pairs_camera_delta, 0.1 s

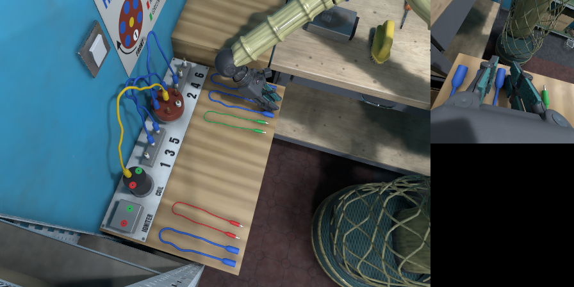R 200 -145 1047, 69 45 56, -30 89 -35, 27. Camera 953, 2 -36 -93

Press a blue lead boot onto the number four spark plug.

position x=+0 y=+0 z=+0 grip=-27
